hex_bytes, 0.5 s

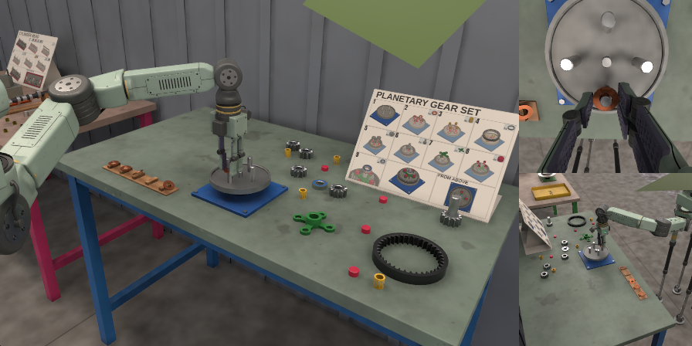R -76 496 1065, 0 100 0, 81 0 -58, 31. Base. Camera 600, 0 44 90, 100 -1 0

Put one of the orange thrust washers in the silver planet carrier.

8017FF89E800800800D16800800800
